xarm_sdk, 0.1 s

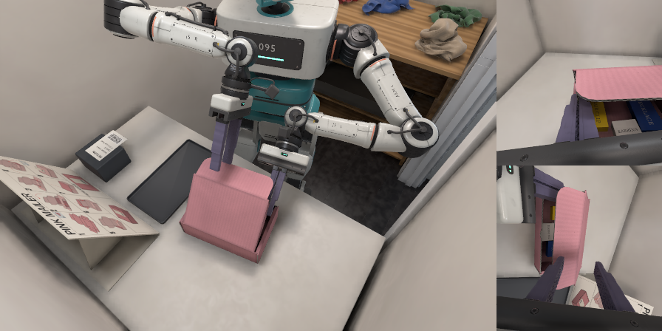R 487 -19 226, 57 -6 -82, 81 -11 57, 56. L 526 111 113, 89 -6 -46, -3 -100 7, 2. Base. Camera 881 198 800, -56 -21 -80, -31 95 -3
right.set_servo_cartesian([486.9, -18.7, 226.1, 145.3, -0.8, 82.6])
right.set_gripper_position(372)
left.set_servo_cartesian([525.6, 111.0, 112.8, 171.3, -62.6, 6.1])
left.set_gripper_position(14)
base.move(0.0, 0.0, 0.0)

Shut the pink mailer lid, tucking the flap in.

right.set_servo_cartesian([490.3, -4.0, 206.1, 145.2, -0.3, 83.9])
left.set_servo_cartesian([525.4, 110.9, 113.1, 170.6, -62.7, 6.7])
left.set_gripper_position(22)
base.move(0.0, 0.1, 0.0)
